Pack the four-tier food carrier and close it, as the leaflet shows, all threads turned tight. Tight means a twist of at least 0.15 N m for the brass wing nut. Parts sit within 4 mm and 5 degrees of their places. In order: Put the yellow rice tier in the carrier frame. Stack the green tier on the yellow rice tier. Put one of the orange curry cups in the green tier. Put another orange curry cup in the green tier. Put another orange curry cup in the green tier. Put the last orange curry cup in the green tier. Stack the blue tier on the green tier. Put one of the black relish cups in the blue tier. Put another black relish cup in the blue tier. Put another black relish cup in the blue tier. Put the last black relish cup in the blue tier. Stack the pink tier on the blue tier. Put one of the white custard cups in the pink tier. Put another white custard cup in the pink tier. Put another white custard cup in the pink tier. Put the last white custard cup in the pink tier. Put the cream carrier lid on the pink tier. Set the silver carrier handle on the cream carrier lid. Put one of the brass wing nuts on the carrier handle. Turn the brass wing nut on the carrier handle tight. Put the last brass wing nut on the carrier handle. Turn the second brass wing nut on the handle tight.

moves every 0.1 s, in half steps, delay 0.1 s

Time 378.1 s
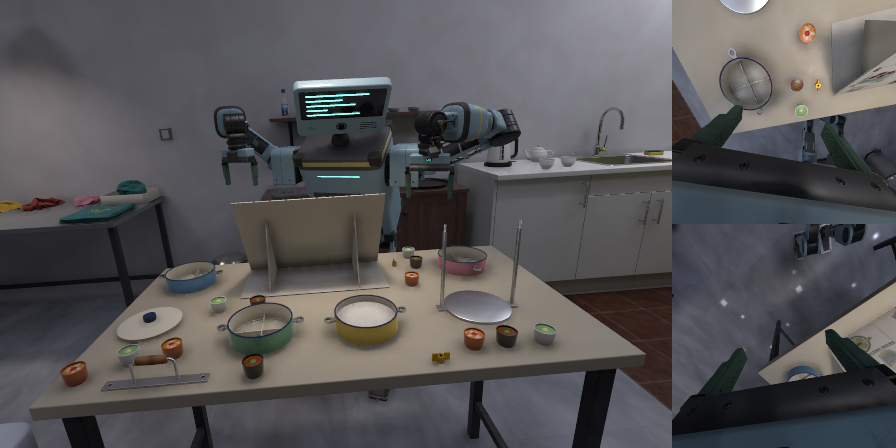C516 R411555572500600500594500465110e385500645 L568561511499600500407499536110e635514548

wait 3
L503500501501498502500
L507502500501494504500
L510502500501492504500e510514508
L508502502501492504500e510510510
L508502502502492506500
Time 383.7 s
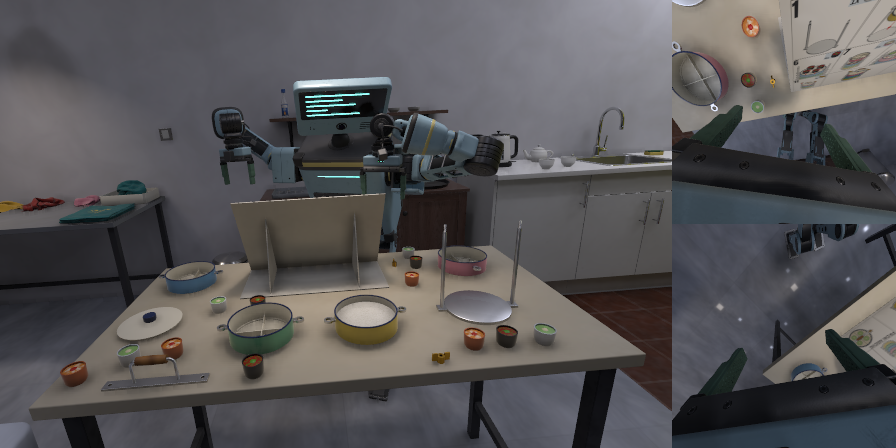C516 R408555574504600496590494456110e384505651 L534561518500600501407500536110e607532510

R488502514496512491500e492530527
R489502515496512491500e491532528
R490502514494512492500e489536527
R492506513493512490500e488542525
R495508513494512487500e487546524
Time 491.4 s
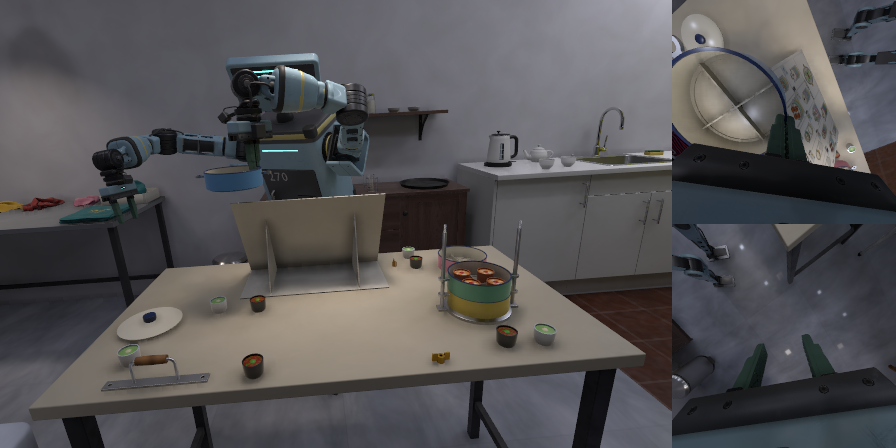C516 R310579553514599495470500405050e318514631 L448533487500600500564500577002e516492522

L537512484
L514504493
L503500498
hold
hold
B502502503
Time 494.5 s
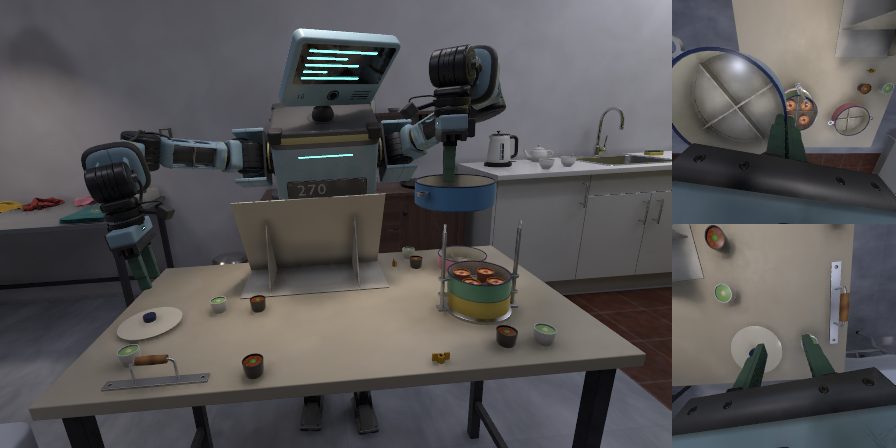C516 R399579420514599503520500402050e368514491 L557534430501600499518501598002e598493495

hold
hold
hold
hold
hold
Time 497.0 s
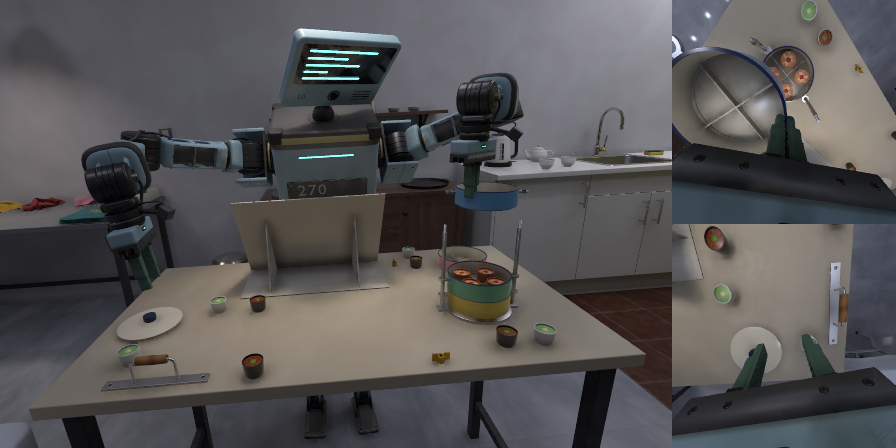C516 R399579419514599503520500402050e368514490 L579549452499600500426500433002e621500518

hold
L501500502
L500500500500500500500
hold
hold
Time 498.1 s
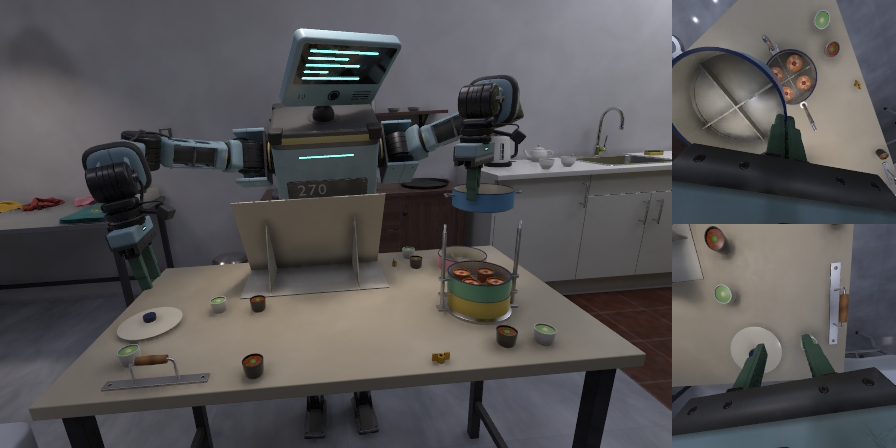C516 R399579419514599503520500402050e368514490 L577550447500600500432500427002e618499513

L469504417501504497500e443486435
L467510418e440494435
L477526446
L491544477500502500500
L499542496
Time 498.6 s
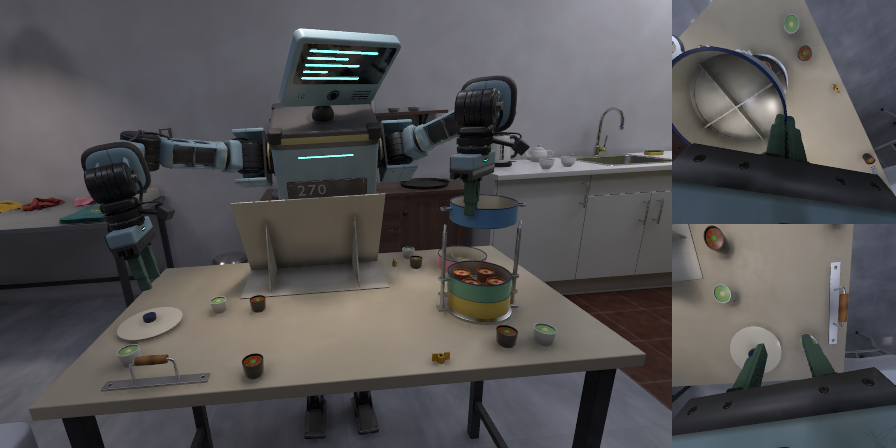C516 R399579419514599503520500402050e368514490 L570556431501600501430501429002e607499499

L501530502
L501516502
hold
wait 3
L500500500
L500502500
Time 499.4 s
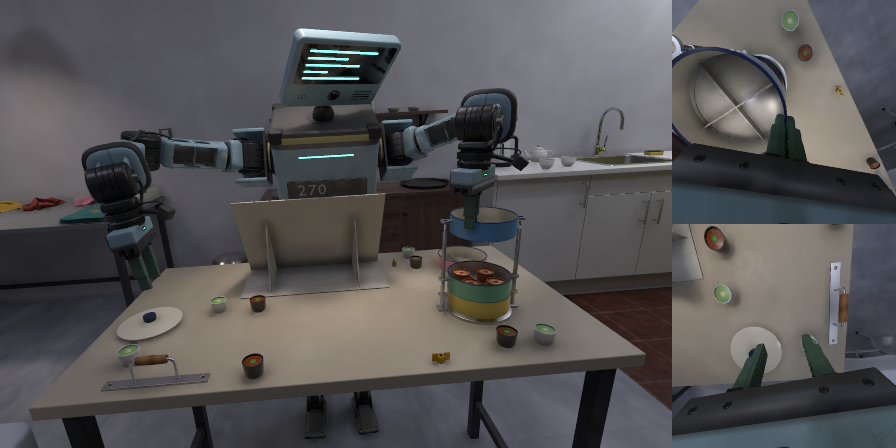C516 R399579419514599503520500402050e368514490 L571560431501600500430501429002e607501499

L500504500
L500508500
L500510500
L500510500
L500510500
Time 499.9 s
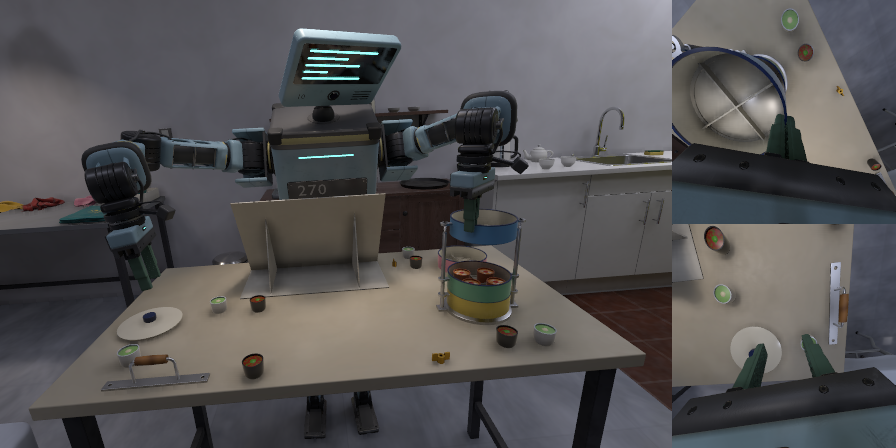C516 R399579419514599503520500402050e368514490 L571562431501600500430501429002e608502498

L500510500
L500510500
L501510502
L501510502
L500510500
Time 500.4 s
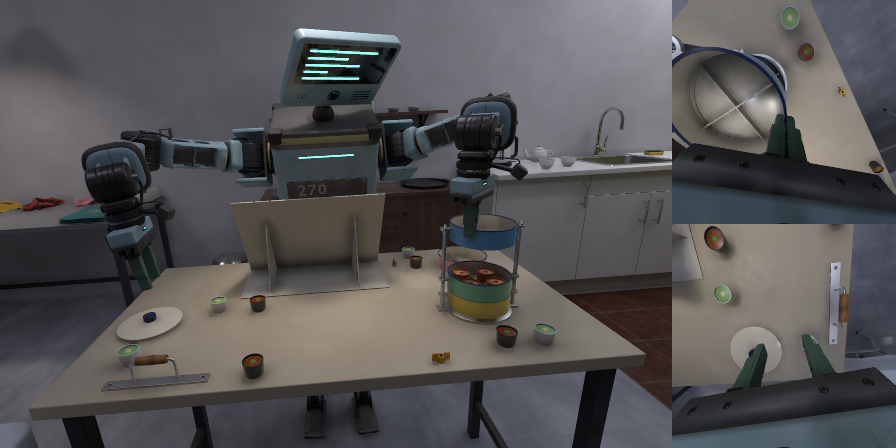C516 R399579419514599503520500402050e368514490 L571566431501600500430501429002e608504498

L500510500
L500510500e497496499
L498510501
L498510501
L500508500
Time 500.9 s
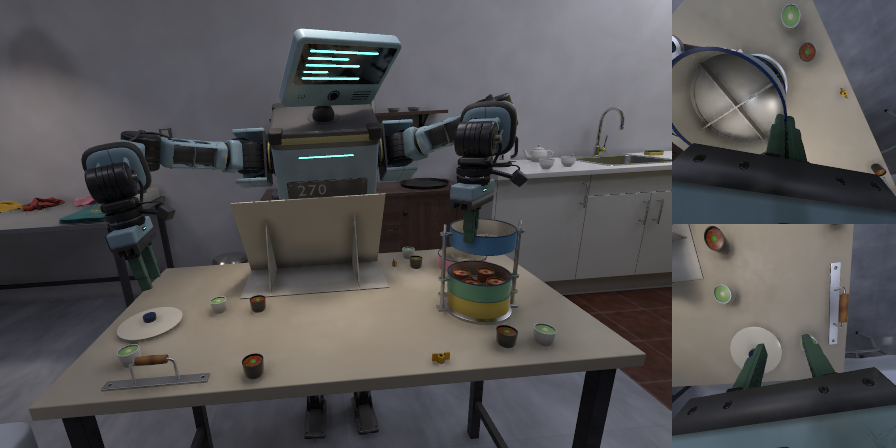C516 R399579419514599503520500402050e368514490 L570569431501600500430501429002e608504498

hold
hold
hold
L500512500
L500526500
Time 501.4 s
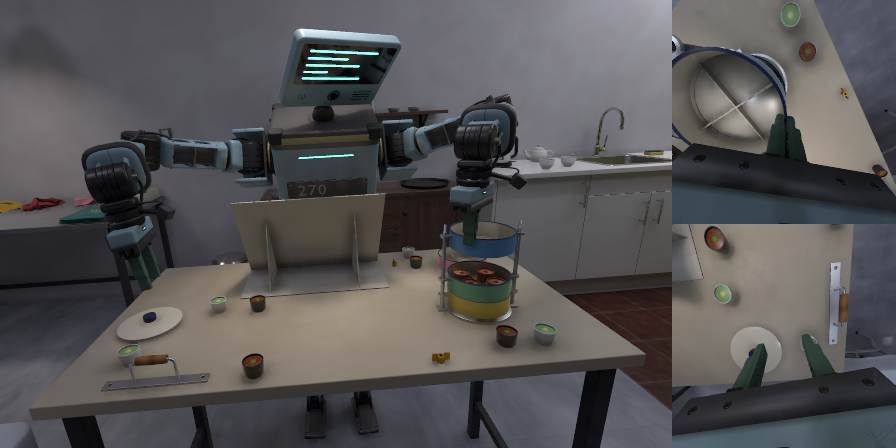C516 R399579419514599503520500402050e368514490 L571570431501600500430501429002e608505498

L501548502
L501560502
L501556502
L500540500
L500524500
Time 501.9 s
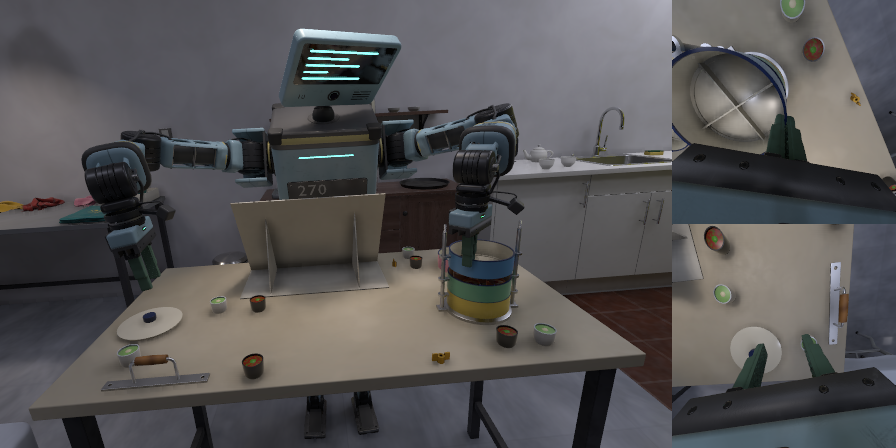C516 R399579419514599503520500402050e368514490 L571584431501600500430501429002e608511496

L498516501e494498495
Le495496496
hold
hold
hold
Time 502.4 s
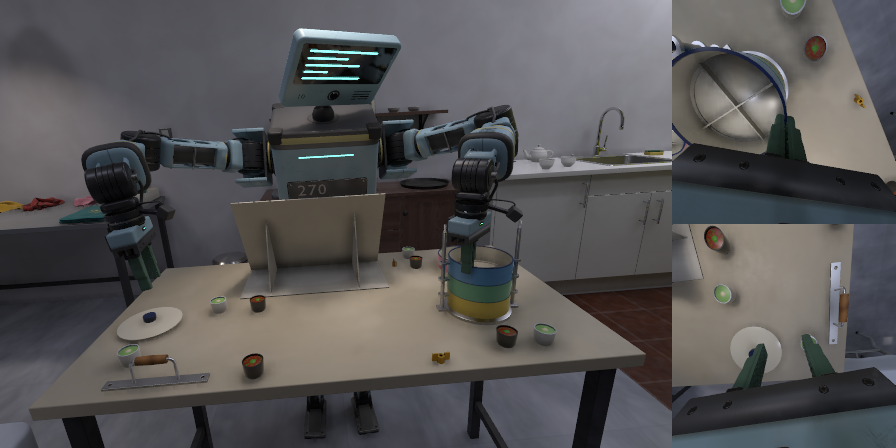C516 R399579419514599503520500402050e368514490 L571586431501600500430501429002e608511495

L500500500500498500528
hold
hold
hold
hold
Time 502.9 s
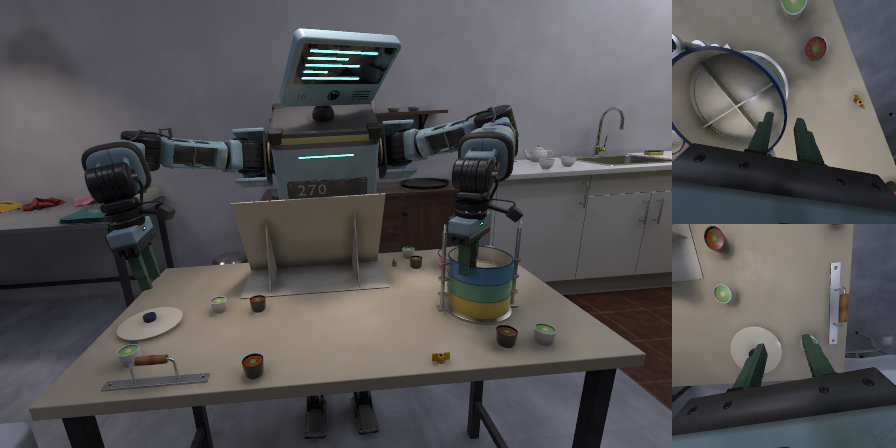C516 R399579419514599503520500402050e368514490 L571586431501600500430501428030e608511495

hold
L500488500
L502472499
L501460497499498498500
L503458493499494498500
L513472476499484498500
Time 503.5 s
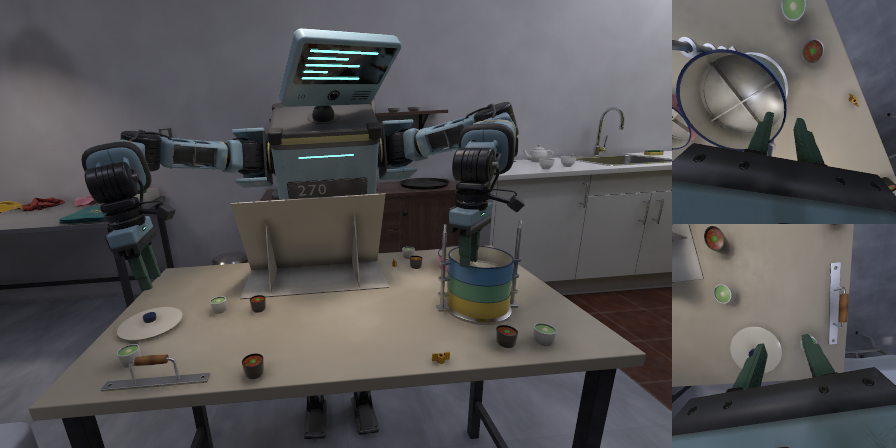C516 R399579419514599503520500402050e368514490 L571579430502600500432501427030e608508496

L524494457498474497500
L531518439495458493500e467508470
L539532429494442492500e457514462
L540546428493434490500
L538558435495434489500
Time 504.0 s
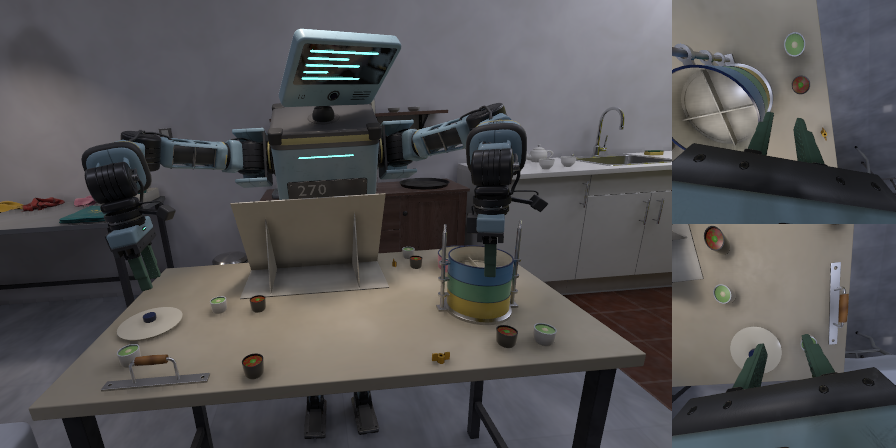C516 R399579419514599503520500402050e368515490 L580584414508600498470501405030e598512488

L529560451496444491500
L520558469497456492500
L510546483498472494500
L504530495499484496500
L502514499
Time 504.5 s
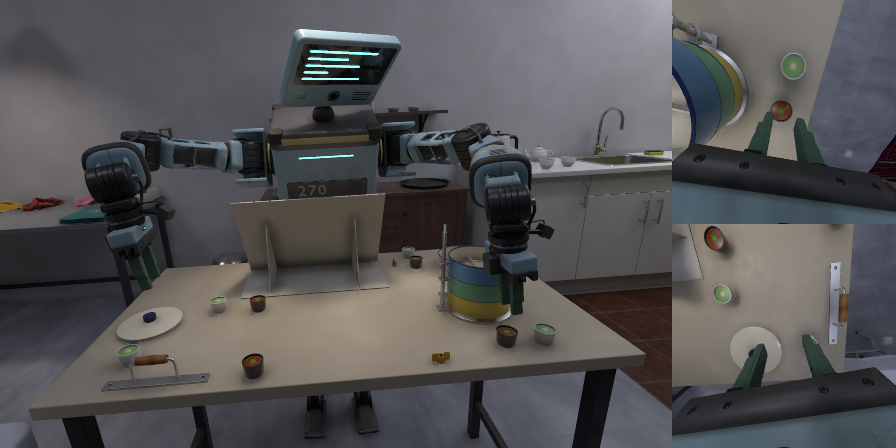C516 R399579419514599503520500402050e368515490 L584597407514599501506500400030e588523480

hold
hold
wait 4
L500500500500500500532
hold
hold
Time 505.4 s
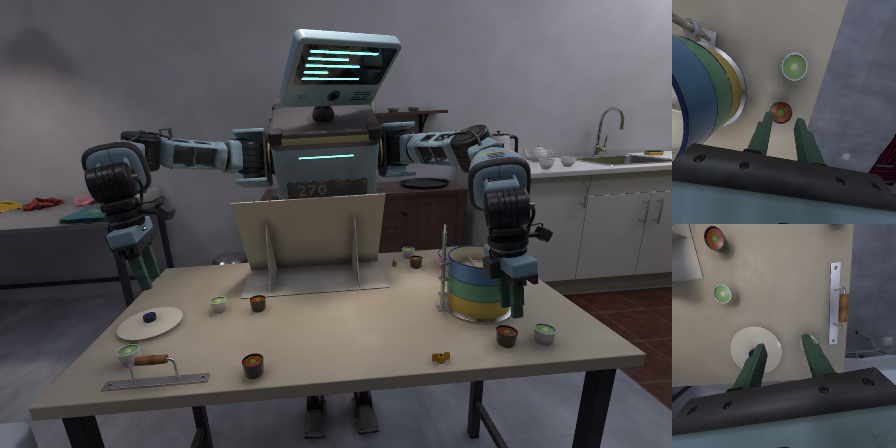C516 R399579419514599503520500402050e368515490 L584598406515599501506500400044e588523480

hold
hold
hold
L498506501
L498516501
L499530503
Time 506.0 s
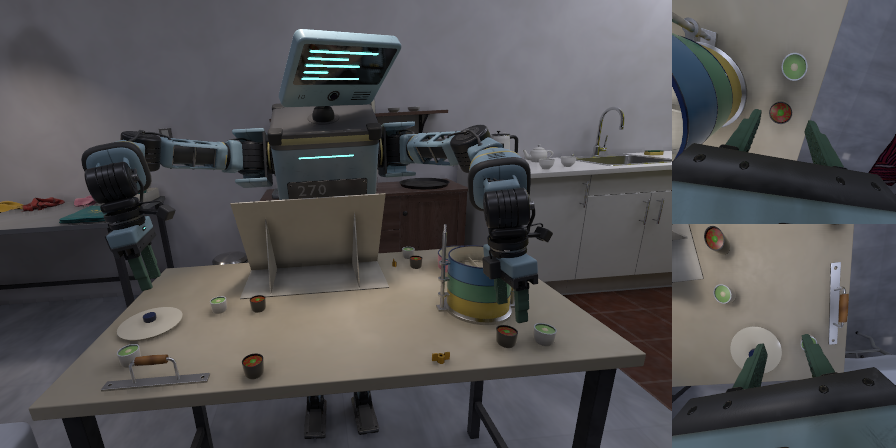C516 R399579419514599503520500402050e368515490 L584598407515599501506500400062e588524480

L498546504e494518499
L498552504498500501500e495522496
L498546501e493524497
L500536500
L500524500
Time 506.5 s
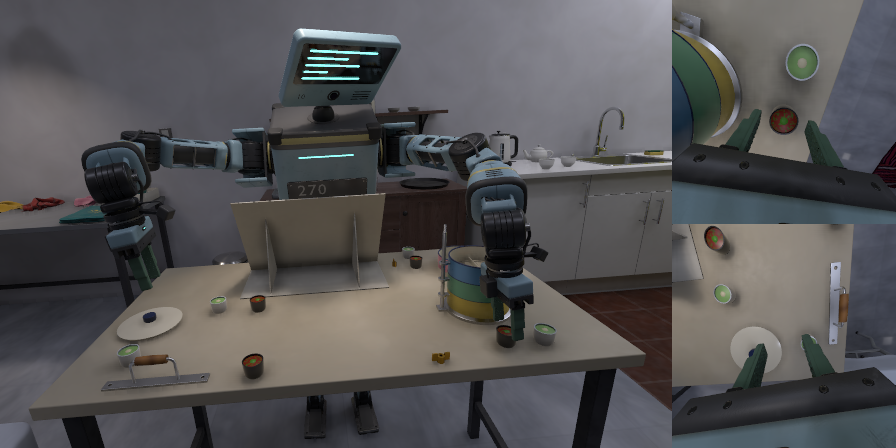C516 R399579419514599503520500402050e368514490 L584610407514599500506499400062e586530479

L500514500
hold
L500500500
hold
hold
L500500500500500500475
